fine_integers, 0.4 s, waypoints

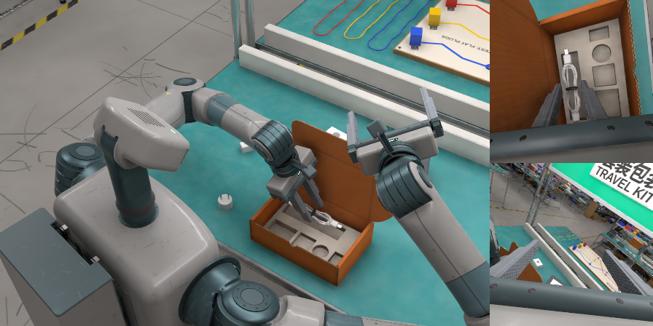R 530 -153 485, 72 67 -19, 69 -63 37, 128. L 511 12 77, 28 -21 -94, -95 -17 -24, 37. Base. Camera -292 -707 1317, 45 54 -71, 73 -68 -5
53048,-15349,48512,-19055,-12143,-18286,12800,51128,1178,7738,-23262,20073,-5566,3677,0,0,0

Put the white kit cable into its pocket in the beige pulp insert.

53062,-15407,48501,-19045,-12155,-18298,12800,51417,1291,6535,-23376,19979,-5551,2640,2,0,-1
